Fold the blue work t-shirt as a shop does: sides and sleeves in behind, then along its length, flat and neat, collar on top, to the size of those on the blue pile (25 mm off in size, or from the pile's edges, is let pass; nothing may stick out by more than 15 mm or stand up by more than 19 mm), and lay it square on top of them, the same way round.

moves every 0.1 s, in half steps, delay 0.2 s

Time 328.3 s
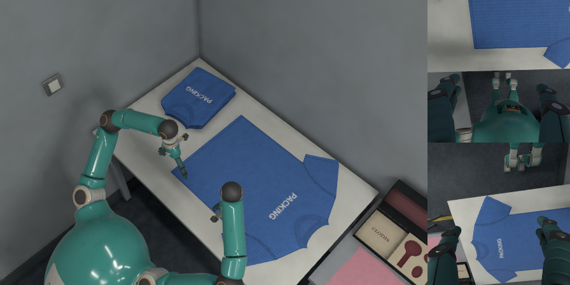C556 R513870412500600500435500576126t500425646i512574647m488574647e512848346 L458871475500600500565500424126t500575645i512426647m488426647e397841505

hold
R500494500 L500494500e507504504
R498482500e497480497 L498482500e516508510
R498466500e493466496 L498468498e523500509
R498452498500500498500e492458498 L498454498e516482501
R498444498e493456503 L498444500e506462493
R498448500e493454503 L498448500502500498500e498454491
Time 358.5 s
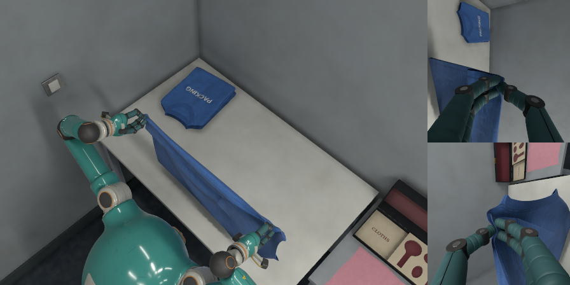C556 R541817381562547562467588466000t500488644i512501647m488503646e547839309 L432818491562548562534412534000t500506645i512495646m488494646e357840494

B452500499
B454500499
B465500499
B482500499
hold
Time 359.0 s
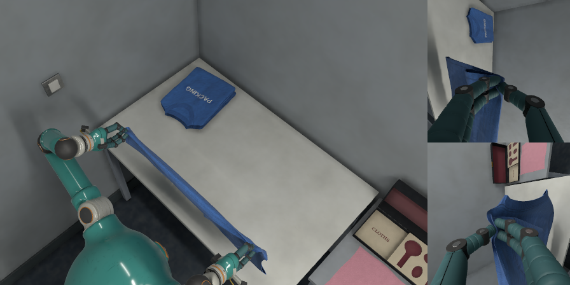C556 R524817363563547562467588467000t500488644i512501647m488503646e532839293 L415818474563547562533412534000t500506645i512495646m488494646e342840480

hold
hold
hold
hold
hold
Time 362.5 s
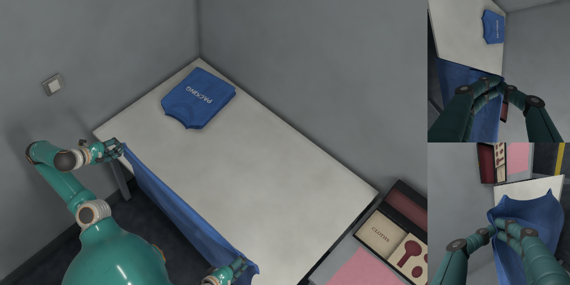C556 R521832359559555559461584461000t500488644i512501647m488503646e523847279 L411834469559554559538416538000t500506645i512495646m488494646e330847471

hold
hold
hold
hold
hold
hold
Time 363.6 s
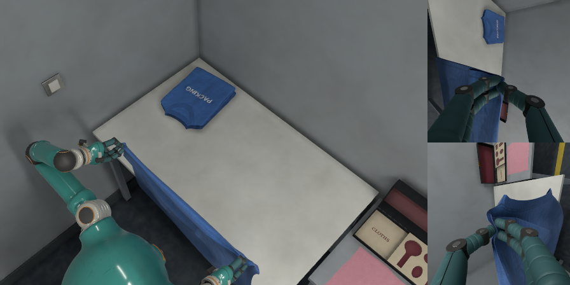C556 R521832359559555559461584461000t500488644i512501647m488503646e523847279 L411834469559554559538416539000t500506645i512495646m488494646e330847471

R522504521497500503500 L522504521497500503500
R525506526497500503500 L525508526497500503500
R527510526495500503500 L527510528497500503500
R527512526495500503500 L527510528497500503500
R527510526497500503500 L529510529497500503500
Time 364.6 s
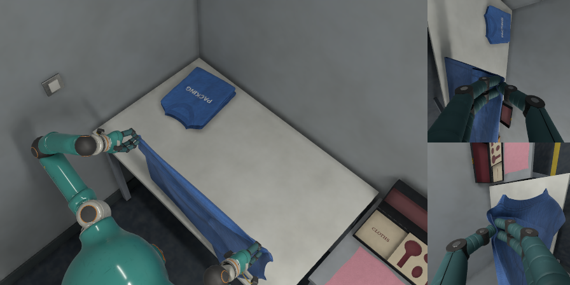C556 R534837372555562556456578456000t500488644i512501647m488503646e526845284 L424838482555563555544422544000t500506645i512495646m488494646e335844475

R522522521495500505500 L522522523495500505500
R522524521495500505500 L522524523495500505500
R522526521497500505500 L522526523495500505500
R522528521495500505500 L522528521495500505500
R522528521495500505500 L520530521495500505500
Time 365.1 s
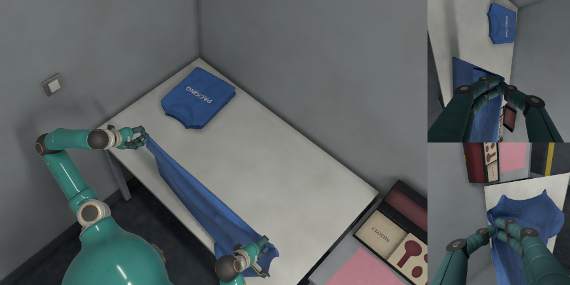C556 R540843378552568552452574452000t500488644i512501647m488503646e529844287 L430845488552568552548427548000t500506645i512495646m488494646e339843478

R520530521495502505500 L520530521495500505500
R520530521495502505500 L522530521497500505500
R520530521495500505500 L522530521497500505500
R522530521495500505500 L520528521495500505500
R522528519497500503500 L520528521495500505500
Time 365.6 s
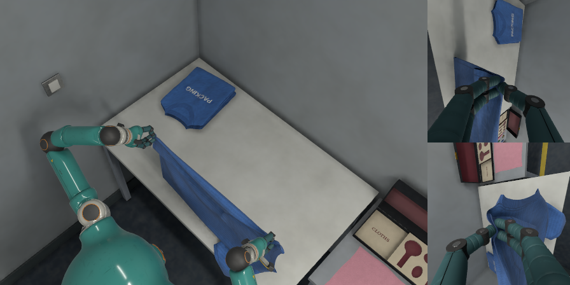C556 R546852384549573548448568449000t500488644i512501647m488503646e531844291 L436853494548573548552432551000t500506645i512495646m488494646e342843480

R520528521495500505500 L520528521495500505500
R520528521495500505500 L522528521495500505500
R522526521495500505500 L522528521495500505500
R522528521495500505500 L522528521495500505500
R522526521495500505500 L522526521495498505500
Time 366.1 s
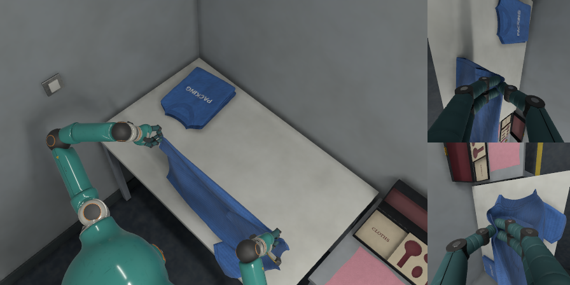C556 R552860390545577545445563445000t500488644i512501647m488503646e535844295 L442861500544578544555437555000t500506645i512495646m488494646e347844484

R520526521495500505500 L522526521495500505500
R522528521495500505500 L520526521495500505500
R522528521495500505500 L520528523495500505500
R522526519495500505500 L522528523497500505500e521500509
R522526521495500505500e509502523 L522526521495500505500e522502511
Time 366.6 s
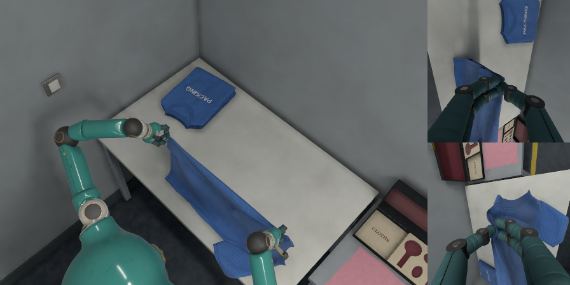C556 R558868396541582541442557442000t500488644i512501647m488503646e539846302 L448869506540582540558443558000t500506645i512495646m488494646e354846488

R520528521495500505500 L520524519495500505500e524506511
R520524521495500505500 L520528521495500505500
R522528521495500505500 L522528521495500505500
R522528521495500505500 L522528521495500505500
R522528521495500505500 L522528521495500505500
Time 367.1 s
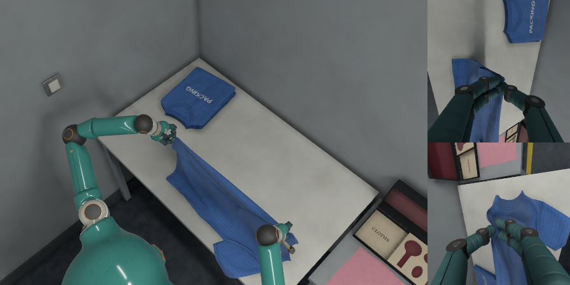C556 R564875402536586536439551439000t500488644i512501647m488503646e542847309 L454877512536586536561449561000t500506645i512495646m488494646e361847491

R520526521495500505500 L520526521495500505500
R520528519495502505500 L520528521497500505500
R520528519495502505500 L522528521497500505500
R522528521495500505500 L522528521495500505500
R522528521495500505500t500527484 L520528521495500505500
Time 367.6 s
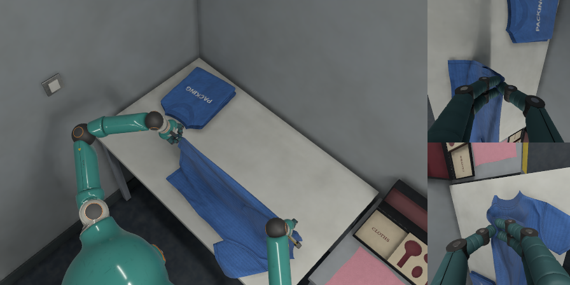C556 R569882407532589532437545437000t500488644i512501647m488503646e545850316 L459884517532589532563455563000t500506645i512495646m488494646e368850494

R522528521495500505500 L520528521495500505500
R520526521495500505500 L520526521495500505500
R520528521495500503500 L522528521495500505500
R522528519495500503500 L522528521495500505500
R522528519495500505500 L520528521495500505500
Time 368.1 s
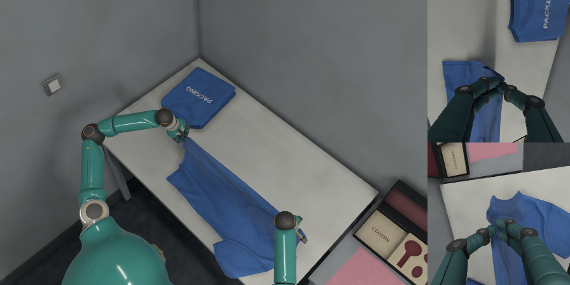C556 R575891414527593527434538435000t500488644i512501647m488503646e548853325 L465892523527593526566463565000t500506645i512495646m488494646e377853496

R519524518495500505500 L519524518497500505500
R515522516497500503500e502502527 L515522516497500503500
R512516511498500502500 L512516511498500502500
R508508508498500502500 L507510508498500502500
R503506505 L503506505
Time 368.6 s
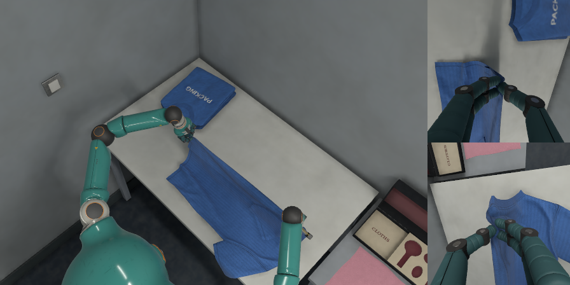C556 R580898418523595523433532433000t500488644i512501647m488503646e549855333 L470900528523595522567468567000t500506645i512495646m488494646e385856498

hold
L500498500
hold
hold
hold
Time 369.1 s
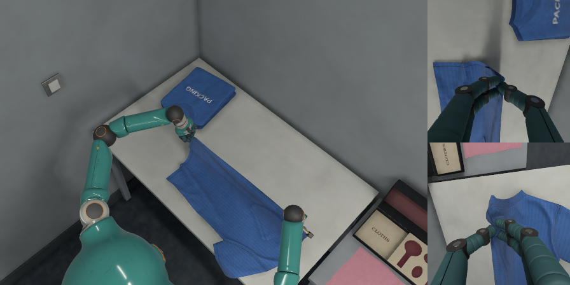C556 R581899419522595522433531433000t500489643i512501647m488503646e549856335 L471901529522595521567469567000t500506645i512495646m488494646e387857498

hold
hold
hold
hold
hold
hold
hold
Rt500526485
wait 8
R498500498 L498500498 B501500500
R497500495 L497500497 B502500500
R497500495 L495500497 B503500500
R495500495 L493500494 B504500500
R493498492 L493500492 B505500500
R493498492 L492500492 B506500500
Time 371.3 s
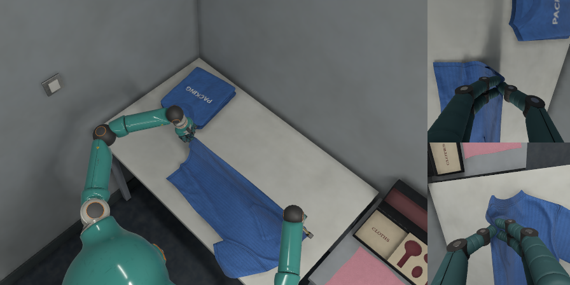C556 R581899419522595522433531433000t500489643i512501647m488503646e550856335 L471900529522595521567469567000t500506645i512495646m488494646e387856498

R492500492 L490500492 B507500500
R490500490 L490500492 B508500500
R488500489 L488500489 B508500500
R486500487 L486500487 B509500500
R485500486 L485500486 B510500499
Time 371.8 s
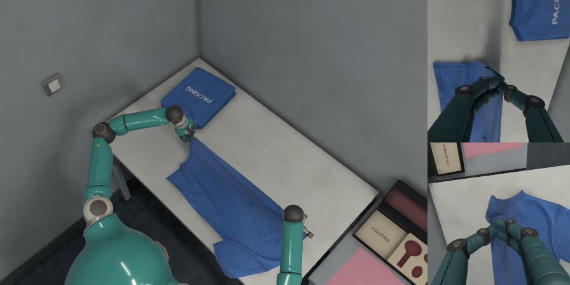C556 R581899419522595522433531433000t500489643i512501647m488503646e552855335 L471900529522595522567469567000t500506645i512495646m488494646e386856501

R485500484 L485500486 B511500499
R485500484 L483500484 B512499500
R481500484 L481500484 B512499500
R481500482 L481500482 B513500500
R480500481 L481500482 B513500500
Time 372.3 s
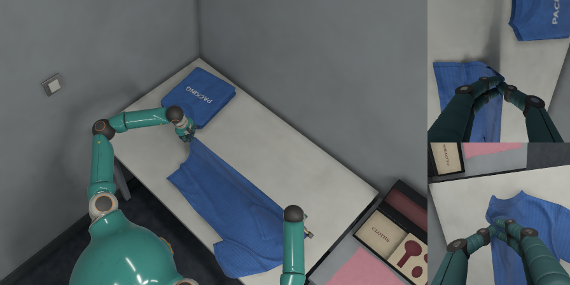C556 R581899419523595522433531433000t500489643i512501647m488503646e555855334 L471900529522595522567469567000t500506645i512495646m488494646e386856504

R480500481 L479500483 B514500500
R480500479 L478500479 B515500500
R480498479 L478500479e477488493 B515500500
R478500479 L478502479 B515500499
R476500478 L476498478 B516500499
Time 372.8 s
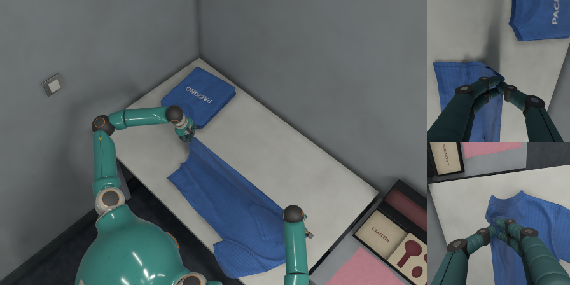C556 R581899419523595522433531433000t500489643i512501647m488503646e560854333 L471900529522595521568469567000t500506645i512495646m488494646e385855509

R476498478 L476498478 B516500500
R478500479 L476500478 B516500500
R476500476 L474500478 B517499500
R476500476 L475500476 B517499500
R476500476 L476500476 B517500500
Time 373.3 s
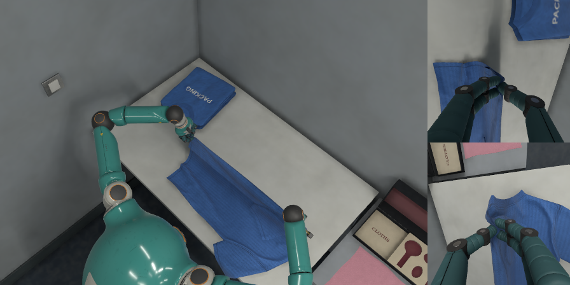C556 R581899419523595522433531433000t500489643i512501647m488503646e564853332 L471900529522595521568469567000t500506645i512495646m488494646e384853513

R476500476 L476500478 B517500499
R474498478 L474500478 B517500499
R476500476 L475500476 B517500500
R476500476 L476500476 B516500500
R476500478 L476500478 B516500500
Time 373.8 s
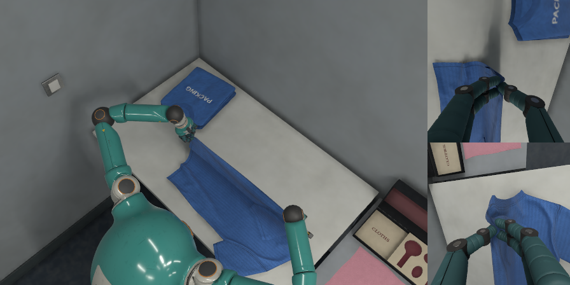C556 R581899419523595522433532433000t500489643i512501647m488503646e568852332 L471900529522595521568469567000t500506645i512495646m488494646e384851517

R476498476 L476500478 B516500500
R476498476 L476500478 B516499500
R478500479500500502500 L476500478 B516499499
R478500479 L478498479 B516500499
R480500479 L480500479 B515500500
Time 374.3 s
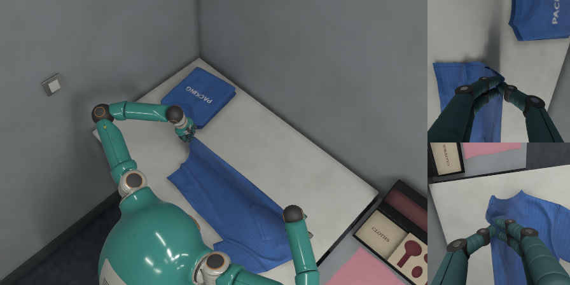C556 R581899419523595522433531433000t500489643i512501647m488503646e571850332 L471901529522595521568469567000t500506645i512495646m488494646e384850519

R480500481 L478500481500498500500 B514500500
R480500481 L478500481 B514500500
R480500479 L480500481 B514500500
R483500482 L483500484 B513500500
R483498484 L483500484 B512500500
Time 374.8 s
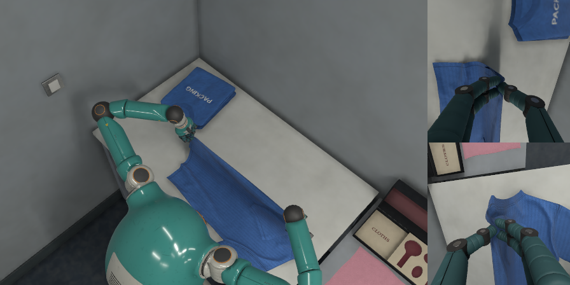C556 R581899419522595522432531433000t500489643i512501647m488503646e574849332 L471900529522595522567469567000t500506645i512495646m488494646e384848522

R483498484 L483500484 B511500500
R485500484 L483500484 B510500499
R486500487 L485500486 B510500499
R486500489 L486498489 B509500500
R488500489 L488500489 B508499500
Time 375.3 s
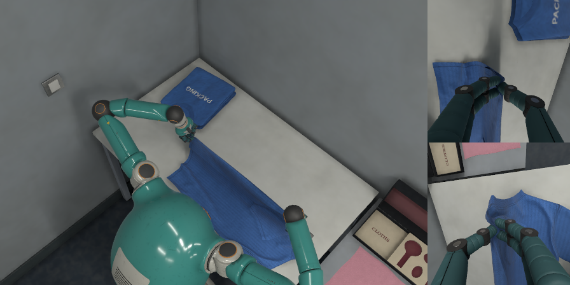C556 R581899419522595521432531433000t500489643i512501647m488503646e575847332 L471901529522595522567469567000t500506645i512495646m488494646e384847523

R490498490 L490500490 B508499500
R492498490 L490498490 B507500500
R493500492 L492500492 B506500500
R491500494 L493500494 B504500500
R493500494 L495500495 B503500500
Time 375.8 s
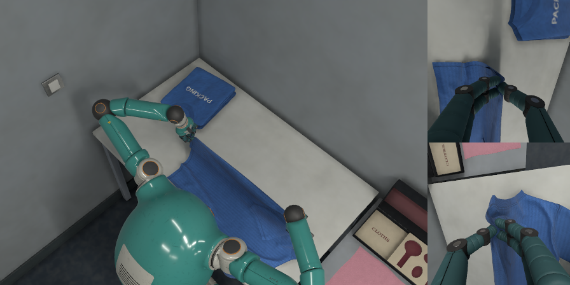C556 R581899419522595521432531433000t500489643i512501647m488503646e576847332 L472900529522595522567469567000t500506645i512495646m488494646e384847523

R497500495 L495500497 B503500500
R498500498 L496500499
hold
hold
hold
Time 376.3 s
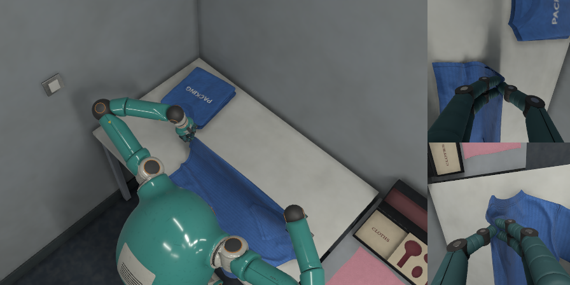C556 R581899419522595521432531433000t500489643i512501647m488503646e576846332 L471901529522595521567469567000t500506645i512495646m488494646e384846523

hold
hold
hold
R503502503 L503500503
R508502508498500502500 L508502508498500502500
